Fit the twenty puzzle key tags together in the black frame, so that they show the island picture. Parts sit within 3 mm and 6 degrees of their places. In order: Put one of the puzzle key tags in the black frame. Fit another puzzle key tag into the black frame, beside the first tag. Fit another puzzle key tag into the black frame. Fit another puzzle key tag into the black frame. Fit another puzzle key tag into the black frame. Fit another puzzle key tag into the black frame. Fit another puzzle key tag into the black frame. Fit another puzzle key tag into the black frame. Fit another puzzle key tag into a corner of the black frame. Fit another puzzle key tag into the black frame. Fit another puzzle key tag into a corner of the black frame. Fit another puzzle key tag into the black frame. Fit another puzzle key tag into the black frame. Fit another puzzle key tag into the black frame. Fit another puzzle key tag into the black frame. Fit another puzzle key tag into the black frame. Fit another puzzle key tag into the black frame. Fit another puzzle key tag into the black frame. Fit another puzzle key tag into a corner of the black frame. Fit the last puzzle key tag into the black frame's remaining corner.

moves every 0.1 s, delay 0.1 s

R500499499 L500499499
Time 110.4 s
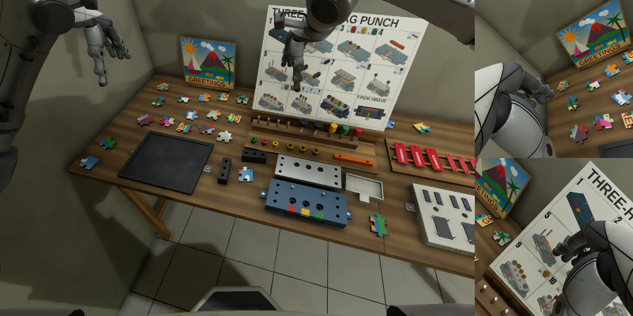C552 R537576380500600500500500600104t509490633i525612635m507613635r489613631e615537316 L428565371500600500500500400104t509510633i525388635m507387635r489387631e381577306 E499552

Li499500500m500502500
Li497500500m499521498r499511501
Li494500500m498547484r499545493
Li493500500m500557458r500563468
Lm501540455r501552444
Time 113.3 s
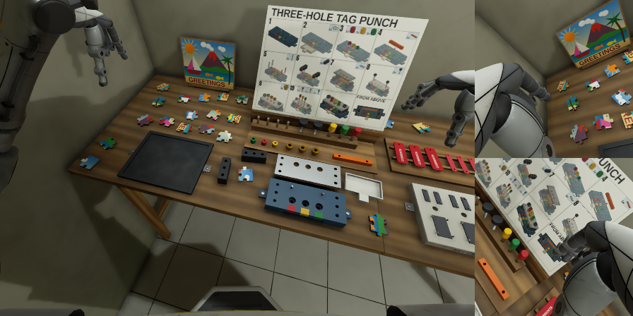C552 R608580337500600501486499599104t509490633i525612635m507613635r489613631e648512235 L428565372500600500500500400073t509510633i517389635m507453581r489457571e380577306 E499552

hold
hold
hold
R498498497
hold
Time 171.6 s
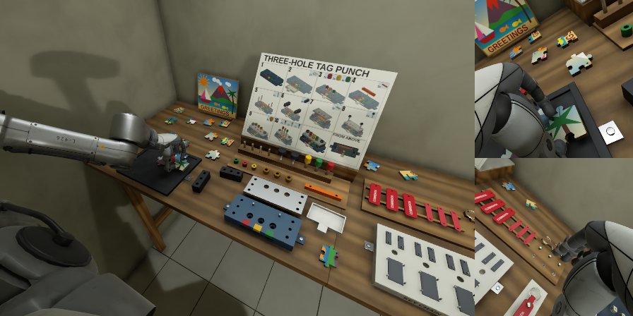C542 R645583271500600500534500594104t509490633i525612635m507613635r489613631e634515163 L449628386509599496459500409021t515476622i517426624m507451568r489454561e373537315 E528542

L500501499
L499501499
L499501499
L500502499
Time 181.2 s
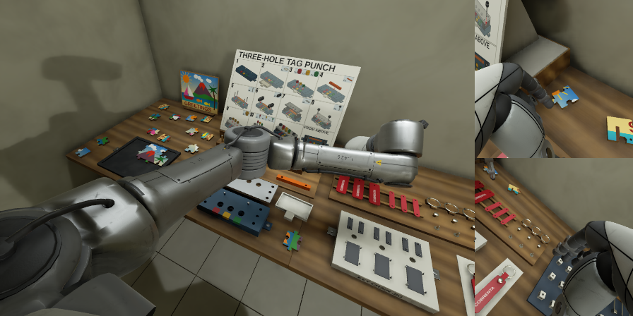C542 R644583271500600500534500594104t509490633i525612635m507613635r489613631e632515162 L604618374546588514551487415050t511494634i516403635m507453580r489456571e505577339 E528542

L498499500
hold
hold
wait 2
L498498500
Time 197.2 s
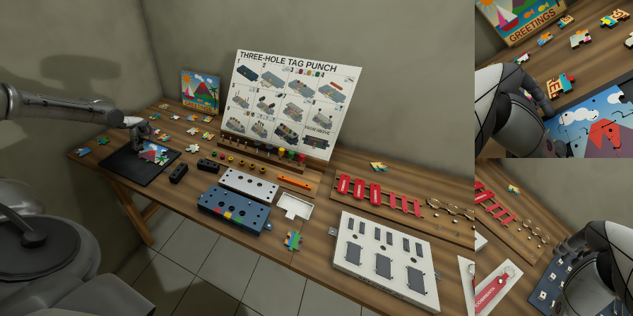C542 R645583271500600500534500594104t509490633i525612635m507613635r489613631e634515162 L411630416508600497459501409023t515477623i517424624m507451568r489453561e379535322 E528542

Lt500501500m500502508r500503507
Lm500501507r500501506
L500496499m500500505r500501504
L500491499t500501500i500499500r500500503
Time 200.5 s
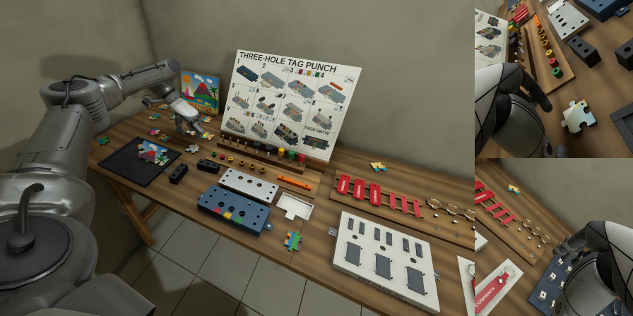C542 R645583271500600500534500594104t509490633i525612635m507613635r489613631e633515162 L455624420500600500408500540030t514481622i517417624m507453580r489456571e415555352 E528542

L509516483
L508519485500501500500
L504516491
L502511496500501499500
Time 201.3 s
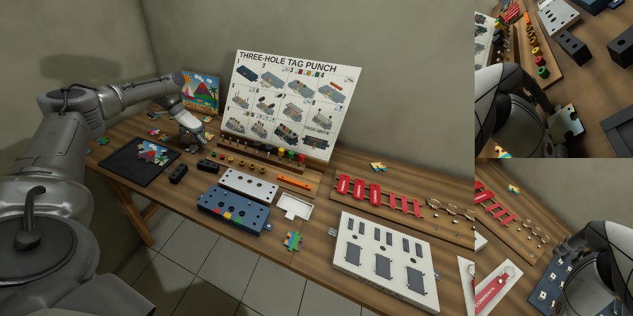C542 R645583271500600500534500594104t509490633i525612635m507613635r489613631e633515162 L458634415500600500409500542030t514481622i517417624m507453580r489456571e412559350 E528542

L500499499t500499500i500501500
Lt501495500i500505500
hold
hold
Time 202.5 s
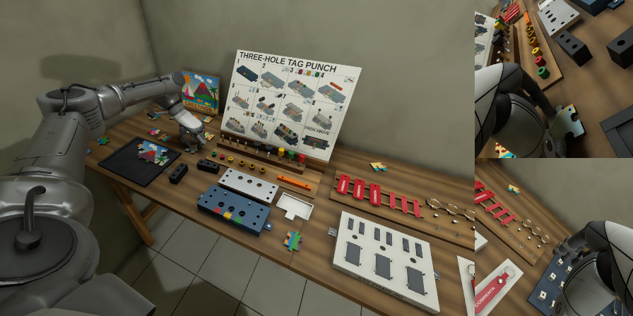C542 R645583271500600500534500594104t509490633i525612635m507613635r489613631e633515162 L458633415500600500409500542021t515476622i517426623m507453578r489456569e412559350 E528542

L500493499t500494499i501506499m500500497r500500497
L499488499t500493499i501507498m500500497r500500497
L499484499t500492498i501509497m500500497r500500497
L499484499t500491498m500500497r500499497
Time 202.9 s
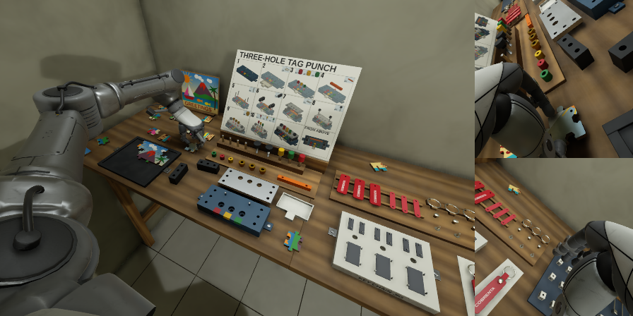C542 R645583271500600500534500594104t509490633i525612635m507613635r489613631e633515162 L458630415500600500409500542020t515476622i517426624m507453574r489456565e411558350 E528542

L500487498t501490498i502510497m500500497
L500492498t501489497i502511496m500499497r500499498
L500496499t501489497r500499498
Lt500489498m500499498
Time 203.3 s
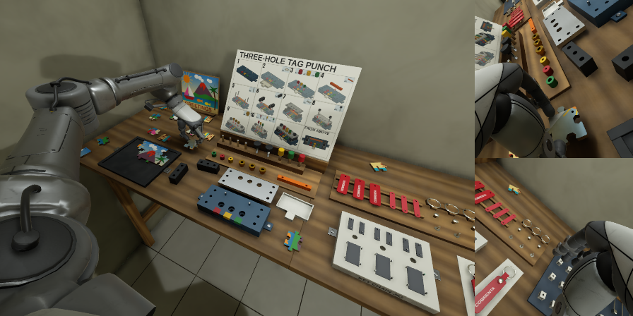C542 R645583271500600500534500594104t509490633i525612635m507613635r489613631e633515162 L458626415500600500409500542020t515476622i518426624m507452570r489455562e410555349 E528542

Lt500489498r500499498
hold
hold
L493499498500489501500e488493494
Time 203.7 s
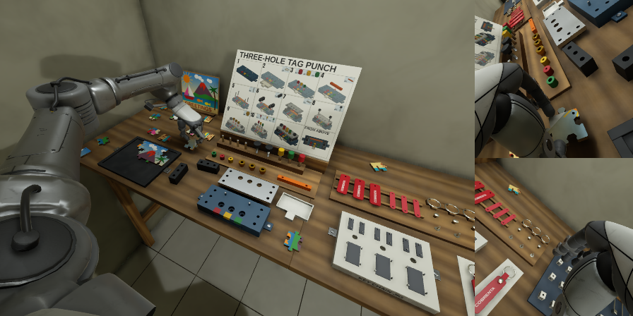C542 R645583271500600500534500594104t509490633i525612635m507613635r489613631e633515162 L458626415500600500409500542021t515476623i518426624m507452568r489454560e410555349 E528542

L486499497499477501500e475487487
L479498495498469500500
L477498495498465499500
L476500495498463499500
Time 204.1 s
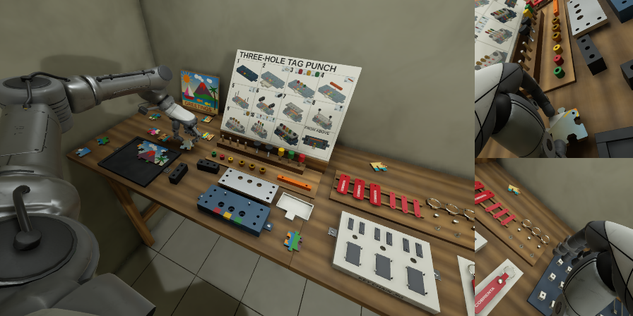C542 R645583271500600500534500594104t509490633i525612635m507613635r489613631e633515162 L452626414499600498400499509021t515476623i518426624m507452568r489454560e401551344 E528542

L476499495498462499500
L476499495498462499500
L476499494498462499500
L476499494498462499500e482475477
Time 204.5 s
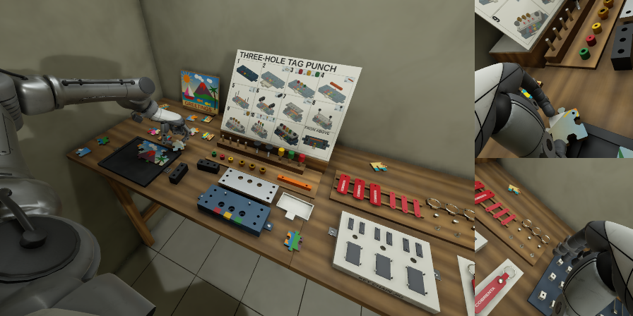C542 R645583271500600500534500594104t509490633i525612635m507613635r489613631e633515162 L443626412502600494410499456021t515476623i518426624m507452568r489454560e388543334 E528542

L475498495498463498500
L477498496499466498500
L480499495500468498500
L482500494500469498500
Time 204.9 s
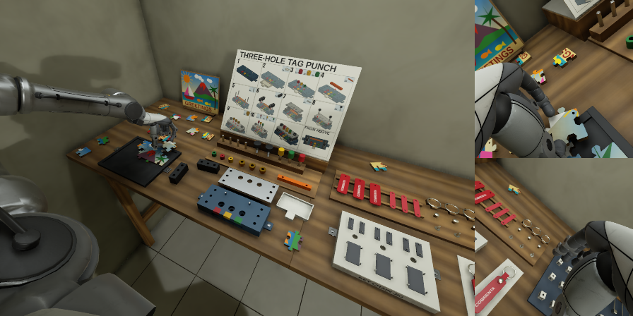C542 R645583271500600500534500594104t509490633i525612635m507613635r489613631e633515162 L433625411507600494443499418021t515476623i518426624m507452568r489454560e381534325 E528542

L481499494500469498500
L480499495500467497500
L478499495500465497500
L477499495501463497500
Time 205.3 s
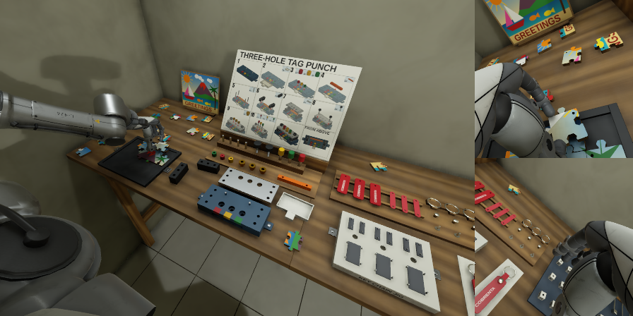C542 R645583271500600500534500594104t509490633i525612635m507613635r489613631e634515162 L426625409512599497480499402021t515476623i518426624m507452568r489454560e376532318 E528542

L477499495501463497500
L477499495501463497500
L478499494501464498500
L479499494501465498500
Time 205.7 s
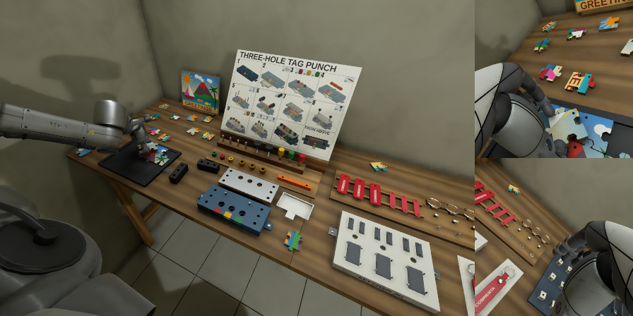C542 R645583271500600500534500594104t509490633i525612635m507613635r489613631e634515163 L417625408516599505532500405021t515476623i518426624m507452568r489454560e374532315 E528542

L481501494501467499500
L482502495501469499500
L483503495501472499500
L485504495501474499500
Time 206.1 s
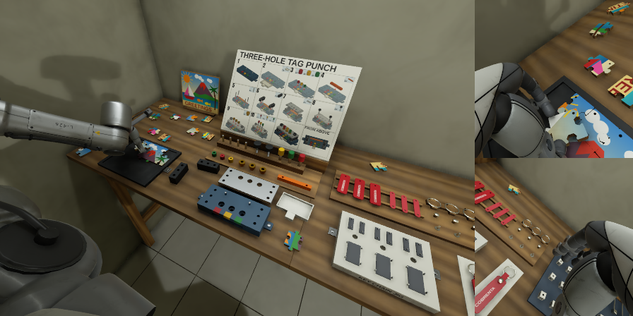C542 R645583271500600500534500594104t509490633i525612635m507613635r489613631e634515163 L407626406513598515576500435021t515476623i518426624m507452568r489454560e375533317 E528542

L488505496501478500500
L491505497500483500500
L495502498500491500500
hold
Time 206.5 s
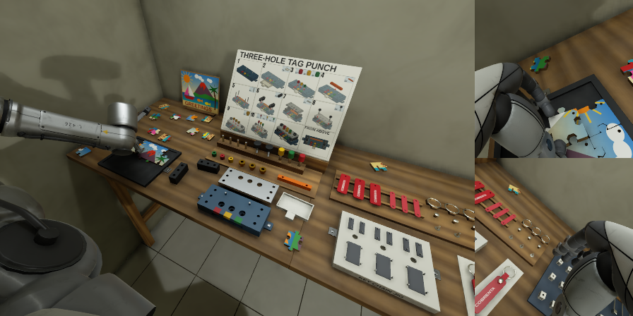C542 R645583271500600500534500594104t509490633i525612635m507613635r489613631e634515163 L402628405509598520590500457021t515476623i518426624m507452568r489454560e376536319 E528542

hold
L499500498504500498500
L499501498508500496500
L499501498507500497500
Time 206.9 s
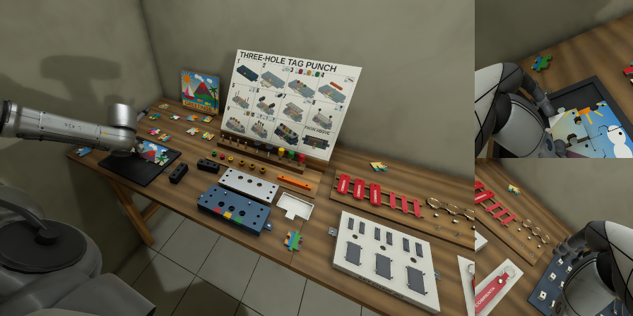C542 R645583271500600500534500594104t509490633i525612635m507613635r489613631e633515162 L402628405511597524592500460021t515476623i518426624m507452568r489454560e376536319 E528542

L499500498
hold
L500500499
L500501499
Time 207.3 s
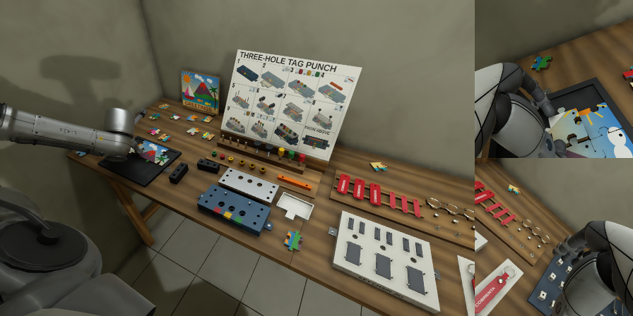C542 R645583271500600500534500594104t509490633i525612635m507613635r489613631e634515163 L402628405512595528591500460021t515476623i518426624m507452568r489454560e375535318 E528542

L500501499
L500501499
L500501499
L500501499
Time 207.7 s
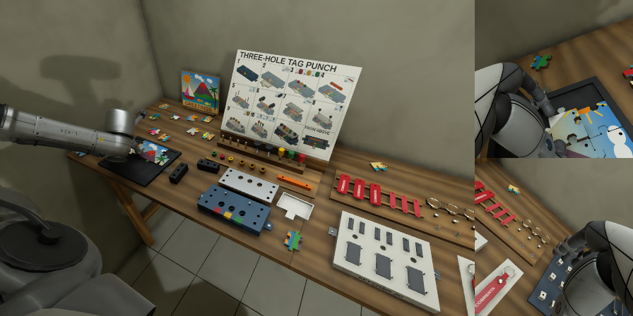C542 R645583271500600500534500594104t509490633i525612635m507613635r489613631e634515163 L402629405512595528591500460021t515476623i518426624m507452568r489454560e375536318 E528542

hold
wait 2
L499500499
L499501499t501492498i501508498
Lt500497499i500503499
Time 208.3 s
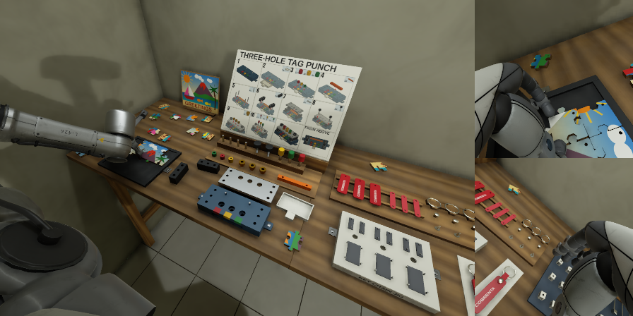C542 R645583271500600500534500594104t509490633i525612635m507613635r489613631e634515163 L402630405512595528591500460021t515476623i518426624m507452568r489454560e375536318 E528542

Lt500501500i500499500
hold
Lt500502500i500498500
Lt499503500i499496500m500501503r500501503
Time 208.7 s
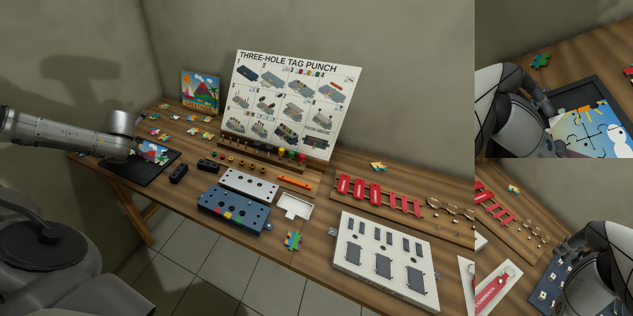C542 R645583271500600500534500594104t509490633i525612635m507613635r489613631e634515162 L402630405512595528591500460021t515476622i518426624m507452568r489454560e375536318 E528542

Lt500502500i499496500m500501507r500502506
Lm500502508r500503507
Lt500499500m500500507r500501506
L500496499m500500505r500500505
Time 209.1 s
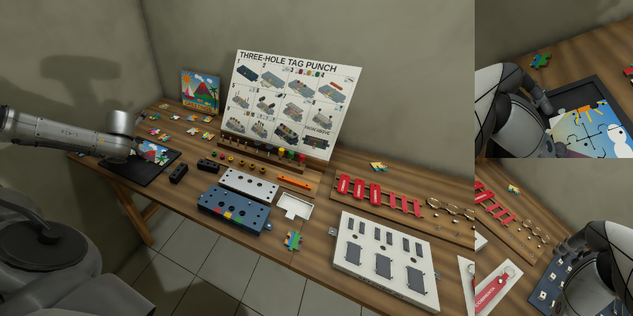C542 R645583271500600500534500594104t509490633i525612635m507613635r489613631e634515163 L402630405512595528591500460025t515478623i517421624m507453575r489456566e375536318 E528542

L500491499t500501500i500499500
L500485499t499504500i499496500r500500502
L500481499
L500482499i500497500m500500501
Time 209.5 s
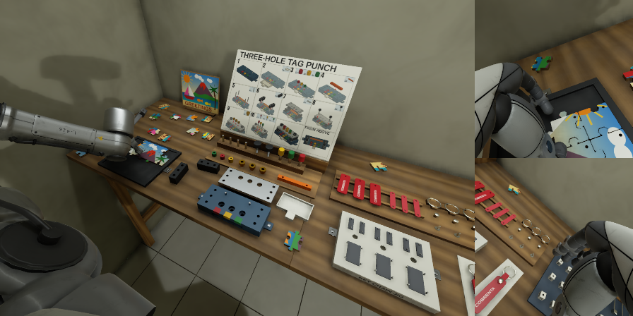C542 R645583271500600500534500594104t509490633i525612635m507613635r489613631e634515162 L402627405512595528591500460027t515479623i517420624m507453580r489456571e375535317 E528542

L500486499
hold
L500497499
hold
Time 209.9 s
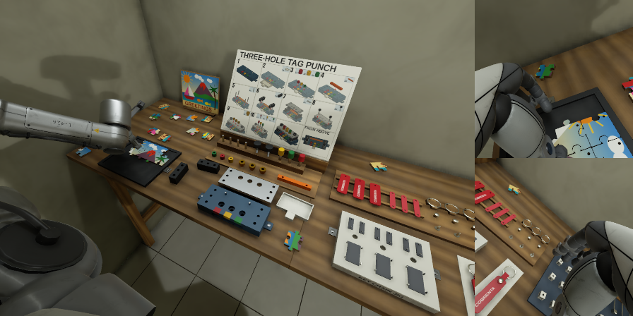C542 R645583271500600500534500594104t509490633i525612635m507613635r489613631e634515163 L402622405512595528591500460031t514482623i516417624m507453580r489456571e374532316 E528542

hold
L508499507499510500500
L516500516497521501500
L523501522496529503500
L526500525496533504500
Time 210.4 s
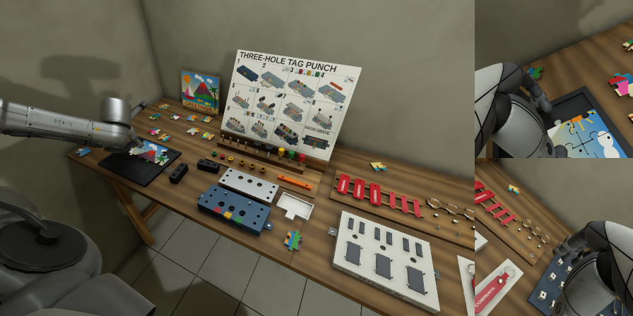C542 R645583271500600500534500594104t509490633i525612635m507613635r489613631e634515163 L405622408515596524585499447031t514482623i516417624m507453580r489456571e375533316 E528542

L529500527496535504500
L529500527497536504500
L530500526498536505500
L529499526499536505500e514509519
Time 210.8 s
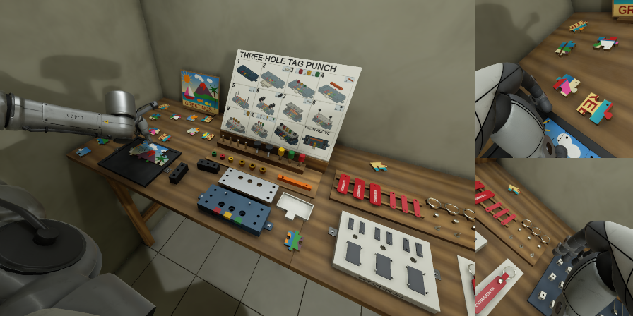C542 R645583271500600500534500594104t509490633i525612635m507613635r489613631e634515162 L417623418517598509550499413031t514482623i516417624m507453580r489456571e377537321 E528542

L529500526500536505500
L530499526500536506500
L531500525501535506500
L530500525502535505500
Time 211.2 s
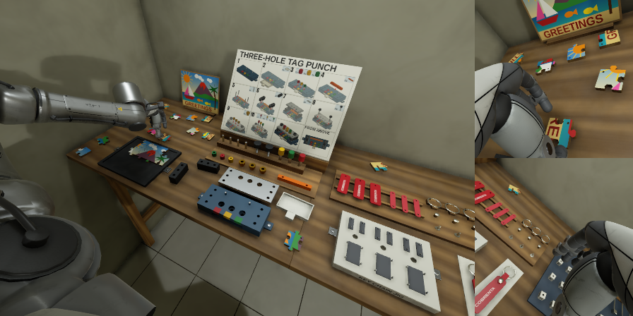C542 R645583271500600500534500594104t509490633i525612635m507613635r489613631e633515162 L429623429511599499500499400031t514482623i516417624m507453580r489456571e384541330 E528542

L529500524502534505500
L527499523503533506500
L522499518503527505500
L516500512502519503500
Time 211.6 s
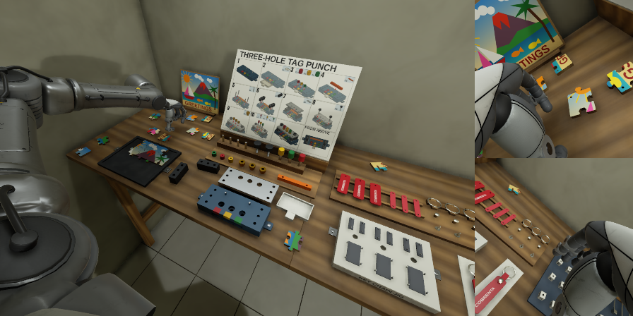C542 R645583271500600500534500594104t509490633i525612635m507613635r489613631e633515162 L440624438504600498459499409031t514482623i516417624m507453580r489456571e396545340 E528542

L508499505501510501500
L502499500501504500500
hold
L500499499
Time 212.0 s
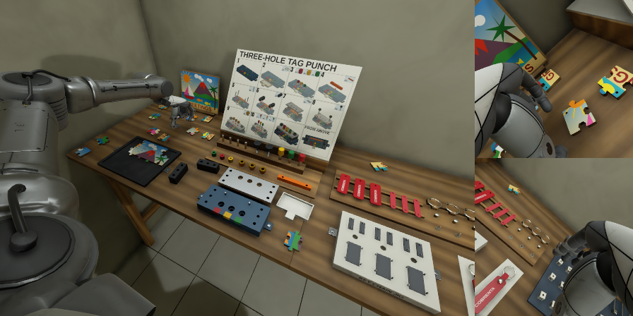C542 R645583271500600500534500594104t509490633i525612635m507613635r489613631e633515162 L445624442500600500438500422031t514482623i516417624m507453580r489456571e401549344 E528542

L502500500
L509507502500501501500
L516515503
L515518503500501500500
